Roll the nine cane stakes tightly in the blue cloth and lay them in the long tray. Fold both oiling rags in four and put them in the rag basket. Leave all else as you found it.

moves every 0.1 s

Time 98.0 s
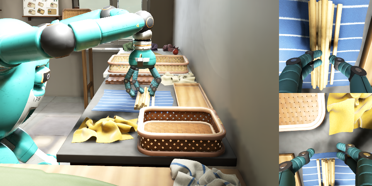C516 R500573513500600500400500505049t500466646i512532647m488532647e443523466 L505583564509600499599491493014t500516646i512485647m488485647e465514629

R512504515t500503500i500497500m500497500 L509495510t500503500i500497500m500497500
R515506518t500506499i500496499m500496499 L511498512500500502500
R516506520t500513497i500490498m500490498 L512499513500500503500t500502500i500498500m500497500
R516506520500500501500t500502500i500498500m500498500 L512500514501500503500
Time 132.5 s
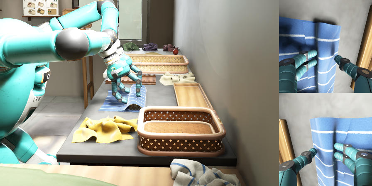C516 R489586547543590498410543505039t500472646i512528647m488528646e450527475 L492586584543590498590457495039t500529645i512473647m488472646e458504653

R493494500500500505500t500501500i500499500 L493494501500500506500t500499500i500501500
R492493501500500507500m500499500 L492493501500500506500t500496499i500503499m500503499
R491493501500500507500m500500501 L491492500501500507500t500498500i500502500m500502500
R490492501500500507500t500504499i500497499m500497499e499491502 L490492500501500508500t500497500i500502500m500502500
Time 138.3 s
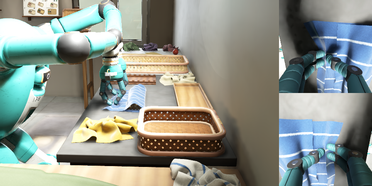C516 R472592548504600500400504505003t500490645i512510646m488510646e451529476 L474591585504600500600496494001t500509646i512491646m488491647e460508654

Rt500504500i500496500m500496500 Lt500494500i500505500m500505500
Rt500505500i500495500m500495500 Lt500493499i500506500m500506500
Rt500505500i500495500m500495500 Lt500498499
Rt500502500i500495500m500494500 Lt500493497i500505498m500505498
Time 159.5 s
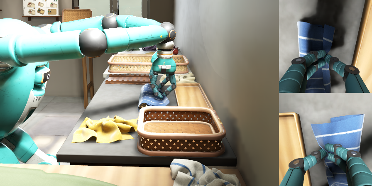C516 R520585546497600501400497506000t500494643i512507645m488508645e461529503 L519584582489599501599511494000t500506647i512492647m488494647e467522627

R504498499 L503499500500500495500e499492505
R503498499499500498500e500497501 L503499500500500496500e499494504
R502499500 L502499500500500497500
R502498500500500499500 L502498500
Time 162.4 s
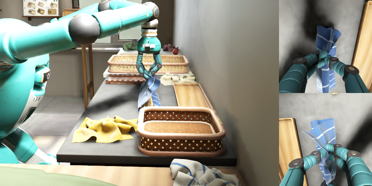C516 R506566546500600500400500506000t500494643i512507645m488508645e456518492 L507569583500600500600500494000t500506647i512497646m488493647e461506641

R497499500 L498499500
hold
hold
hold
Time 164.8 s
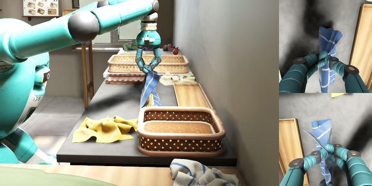C516 R506561546500600500400500505000t500494643i512507645m488508645e456516493 L507563583500600500600500494000t500506647i512497646m488493647e461504640

hold
hold
hold
R500499500 L501500500
R501499500 L501499500
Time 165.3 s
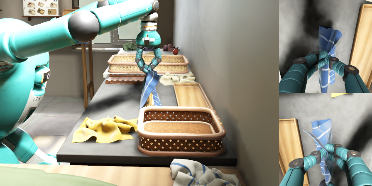C516 R506561546500600500400500506000t500494643i512507645m488508645e456516493 L508563583500600500600500494000t500506647i512497646m488493647e461504640

R502498500 L501498500
R502498500 L502498500
R502497500 L503497500
R502497499 L503497500
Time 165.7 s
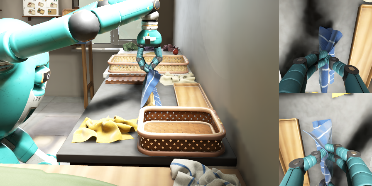C516 R507560546500600500400500506000t500494643i512507645m488508645e456515494 L508562583500600500600500494000t500506647i512497646m488493647e461504640

R502497500 L502497500
R502497500 L502497500
R502497500 L503497500
R503497500 L503497500
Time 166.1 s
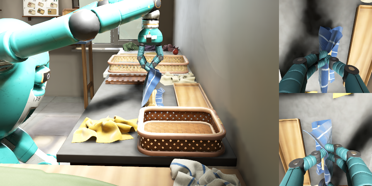C516 R508558546500600500400500505000t500494643i512507645m488508645e456515495 L510561583500600500600500494000t500506647i512497646m488493647e461504639

R503497500 L502497500
R502497500 L502497500
R502497500 L502497500
R503497500 L502498500
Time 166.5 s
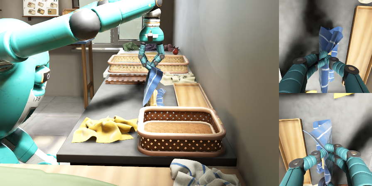C516 R509557546500600500400500506000t500494643i512507645m488508645e456514496 L511560583500600500600500494000t500506647i512497646m488493647e461504638

R502497499 L503498500
R502497499 L503497500
hold
R501499500
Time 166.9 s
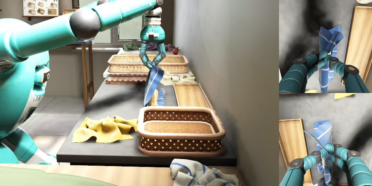C516 R510556546500600500400500506000t500494643i512507645m488508645e456514497 L511559583500600500600500494000t500506647i512497646m488493647e461504637

hold
hold
hold
hold
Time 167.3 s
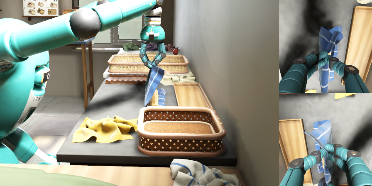C516 R510556546500600500400500506000t500494643i512507645m488508645e456514497 L511559583500600500600500494000t500506647i512497646m488493647e461504637

hold
hold
hold
hold
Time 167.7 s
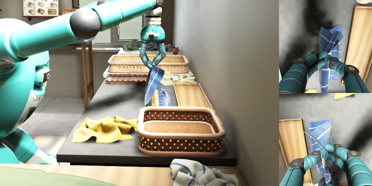C516 R510556546500600500400500505000t500494643i512507645m488508645e456514497 L511559583500600500600500494000t500506647i512497646m488493647e461504637

hold
hold
R496500500 L497500500
R491500500 L492500501
R485500500 L486500501
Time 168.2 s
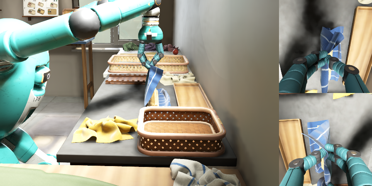C516 R507556546500600500400500506000t500494643i512507645m488508645e456514495 L509559583500600500600500494000t500506647i512497646m488493647e461503638

R479501501e495498485 L481501501
R476502501e493496483 L479502501
R475503501 L477503501
R474506501 L477505501e493492513
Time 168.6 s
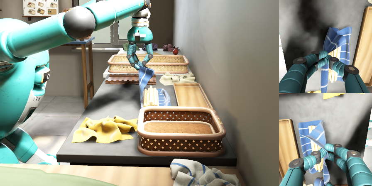C516 R497557547500600500400500505000t500494643i512507645m488508645e454513489 L499560584500600500600500494000t500506647i512497646m488493647e459501644

R475508501 L477506501
R475509501 L477508501
R476510501 L478509501
R477513501 L479511501
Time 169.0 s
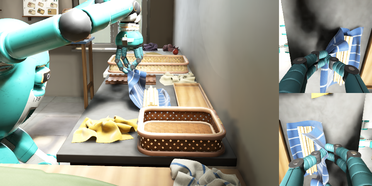C516 R486562548500600500400500506000t500494643i512507645m488508645e452514483 L490564584500600500600500494000t500506647i512497646m488493647e456499649

R478514501500500500500 L480512501
R479516501e496501491 L481514501
R480517501e497503492 L482515501
R482518501e498505493 L484516501
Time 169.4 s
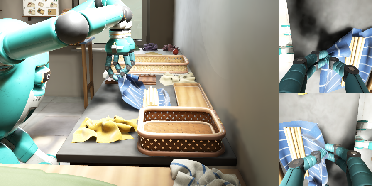C516 R477568548500600500400500505000t500494643i512507645m488508645e450516479 L482569585500600500600500494000t500506647i512497646m488493647e456499652

R484519500e499507494 L485517500
R486519500 L487518500
R488520501 L488518501
R489520501 L490518501
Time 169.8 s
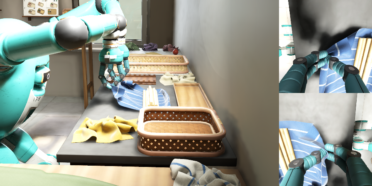C516 R470578549500600500400500506000t500494643i512506645m488508645e450519477 L476578585500600500600500494000t500506647i512497646m488493647e456501654

R490519500 L491517501
R492518500 L492516500
R493517500 L492515500
R493516500 L493514500
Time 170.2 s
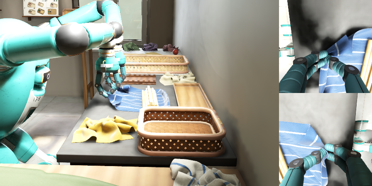C516 R467585549500600500400500506000t500494643i512506645m488508645e450523476 L473584585500600500600500494000t500506647i512497646m488493647e458503654

R493514500 L493513501
R492511501 L492510501
R492508501i500491496 L492506500
R492504500 L492503500e499498500
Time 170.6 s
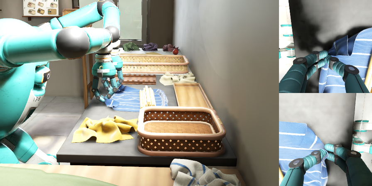C516 R464589549500600500400500506000t500494643i512506645m488508645e451526475 L469589585500600500600500494000t500506647i512497646m488493647e458505654

R491502500e499497499 L491502501e498496500
R491500500 L491501501
R492500500 L492500500
R494500500 L494500500
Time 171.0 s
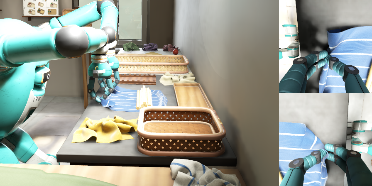C516 R460590549500600500400500505000t500494643i512506645m488508645e450525475 L465589585500600500600500494000t500506647i512497646m488493647e458503654

R497500500 L496500500
hold
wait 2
R499500500
hold
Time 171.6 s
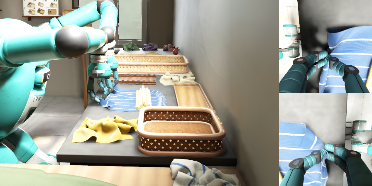C516 R459590549500600500400500506000t500494643i512506645m488508645e450525475 L465589585500600500600500494000t500506647i512497646m488493647e457503654

Rt500509496i500492497m500492497 Lt500482490i500510495m500514493
Rt500503499i500497499m500497499 L500499500t500492494i500503497m500507496
R500499500t500496502i500503501m500502501 Lt500503498i500495500m500499499
Rt500493503i500505502m500504502 Lt500507499i500492501m500496500
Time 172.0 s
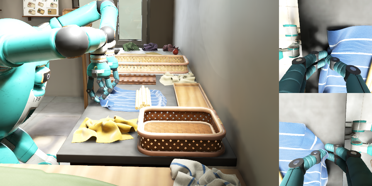C516 R459590549500600500400500505000t500493644i512507645m488508645e450525475 L465589585500600500600500494000t500507645i512495645m488493646e457503654

Rt500492503i500506502m500505502 Lt500507500i500492501m500494500
Rt500495501i500504501m500503501 Li500495501
Rt500498500 Lt500502500m500498500
hold
Rt500498500i500503500m500503500 Lt500502500i500498500m500498500
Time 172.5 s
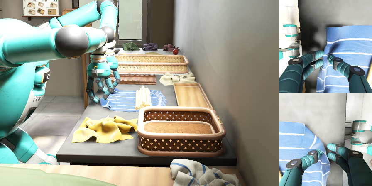C516 R459590549500600500400500505008t500487646i512512647m488512647e450525475 L465589585500600500600500494007t500513645i512489647m488488646e457503654

R500499500 L499499500
R500496500t500496500i500504500m500504500 L499496500t500504500i500496500m500496500
R500491500m500503500 L500492500
R503487500t500497500i500503500m500503500 L503487501t500503500i500496500m500496500
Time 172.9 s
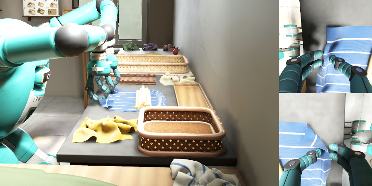C516 R459587549500600500400500505016t500483646i512516647m488516647e450524475 L465586586500600501600500494015t500517645i512485647m488485646e457502654

R506483499t500498500 L505483501
R514482498 L512483500
R525485497500500501500 L523486500
R535489496 L532489500500500501500
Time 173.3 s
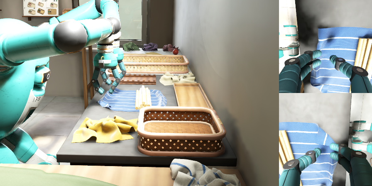C516 R467580548499600500400499506019t500482646i512518647m488517647e449521475 L472580586500600500600500494018t500518645i512483647m488483646e456501655

R541492496500500501500e503498506 L538492500500500502500
R544493496500500502500e505498510 L541493500
R545493496 L541494500500500501500
R545494496500500501500t500501500i500499500m500499500 L541495500500500501500m500501500
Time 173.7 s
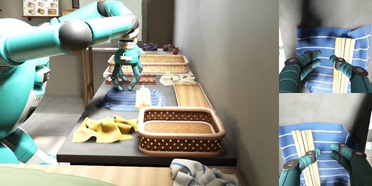C516 R487577546496600500400496505019t500481646i512518647m488517647e452521480 L490576585497600500600503494018t500518645i512483647m488483646e459504651

R545498496500500501500 L541498500500500501500
R545501495500500501500 L541501500500500501500t500498500i500502500e509510479
R544504495500500501500 L541505500500500501500t500494498i500504499m500503499
R541506496500500501500 L538506500500500501500t500499500i500501500m500501500
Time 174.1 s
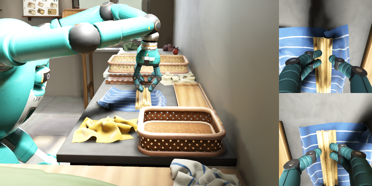C516 R504577544494600501400494505017t500482646i512517647m488516647e457524489 L506577585494600500600506494015t500516645i512484646m488484646e463510642

R536508497e509504527 L533508500500500501500
R528509498500500500500i500499500 L526508500
R519509499 L518509500
R512509499 L512508500
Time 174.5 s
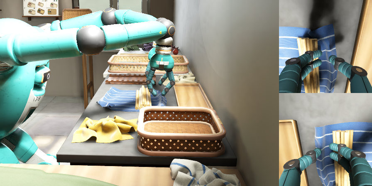C516 R517582543493600501400492505017t500482646i512516647m488516647e460527499 L518581585493600500600507494015t500517645i512484646m488484646e466516634

R508507499 L508506500
R504504500 L505503500
hold
R500500500 L500501500
hold
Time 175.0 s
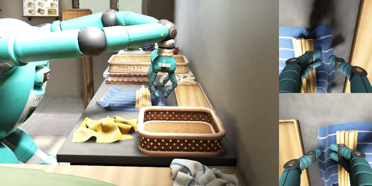C516 R519583542493600501400493505017t500482646i512516647m488516647e460528501 L520582585493600500600507494015t500517645i512484646m488484646e466518632

L500500500
R500501500 L500501500
R500503500 L500503500
R501506500 L500508500500500501500
R501510500 L499512500
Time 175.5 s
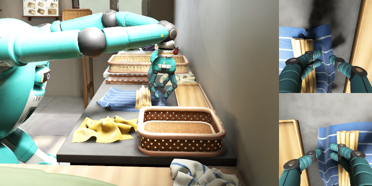C516 R519585542493600501400493505017t500482646i512516647m488516647e460529501 L520584585493600500600507494015t500517645i512484646m488484646e466519631

R500512500 L499514500500500501500
R500512500 L500513500
R500510500 L500511500500500501500
R501508500 L500509500
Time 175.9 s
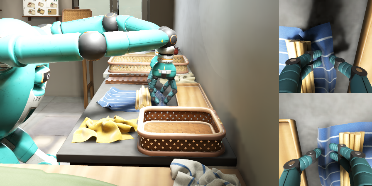C516 R519590542493600501400493505017t500482646i512516647m488516647e461531501 L519590585491600500599509494015t500517645i512484646m488484646e467522631

R501505500t500501500i500499500m500499500 L500506499t500498500i500501500m500501500
R500504500 L499503499t500495498i500504499m500503499
Rt500501500 L499502500t500500501i500501500m500501500
hold
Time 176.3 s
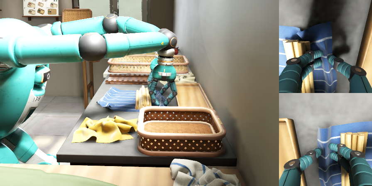C516 R519591542493600501400493505015t500483646i512515647m488516647e461532501 L519591585491600500599509494010t500514644i512486646m488486646e467523631

R500500500
Lt500502501m500499501
Rt500505498i500496499m500497499 Lt500498499i500502499m500502499
Rt500509497i500493498m500494498 Lt500494498i500505499m500505499
Rt500511496i500492497m500492497
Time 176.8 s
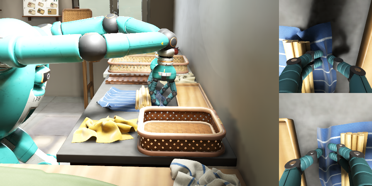C516 R519592542493600501400493505008t500487644i512512646m488513646e461532501 L519591585491600500599509494008t500512644i512487646m488487646e467523631

Rt500510496i500492497m500492497 Lt500495498i500505499m500504499
Rt500508497i500493498m500493498 L499500500t500492497i500507498m500506498
Rt500507497i500494498m500493498 Li500507498m500506498
Rt500507497i500494498 L499500500t500493498i500506498m500506498
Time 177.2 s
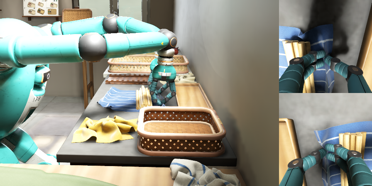C516 R519591542493600501400493505000t500494642i512507644m488508644e461532501 L519592585491600500599509494000t500505642i512493645m488492645e467523632

Rt500508496i500493497m500492497 L499500500t500493497i500507498m500507498
Rt500509496i500492497m500492497 L499500500t500490496i500508497m500509497
R499500500 Lt500490495i500509496
Rt500510496i500492497m500492497 Lt500489495i500509496m500509496
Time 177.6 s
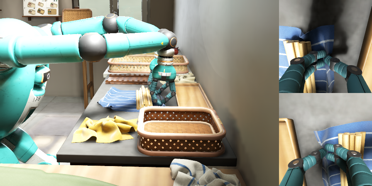C516 R519591543493600501400493505000t500494642i512506644m488507644e461532501 L518591585491600500599509494000t500505643i512493645m488492645e467523632

Rm500491497
Rt500510495i500491496 Li500510496
Rt500510495 Lm500510496
Rt500511495i500490496m500490496 L499500500
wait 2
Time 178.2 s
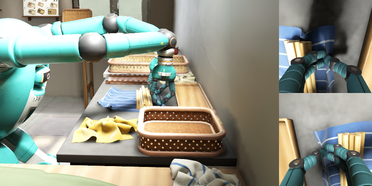C516 R519591542493600501400493505000t500495643i512506645m488507645e461532501 L518591585491600500599509494000t500505643i512494645m488493645e467523632

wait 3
R500499500 L500499500
R499497500500500499500 L499497500500500499500
R497493500500500498500 L498494500500500498500t500488495
R496491500500500498500 L497491501500500497500
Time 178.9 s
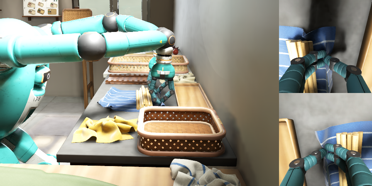C516 R518589543495600501400495505000t500495643i512506645m488507645e460532499 L518590585493600500600507494000t500504643i512494646m488493645e467521633

R496490500500500498500 L497489501500500497500t500488494
R496489500500500498500 L497490500500500497500i500511495m500511495
R497489500500500497500e498491493 L497490500500500497500
R497490500e497490494 L497490500500500497500
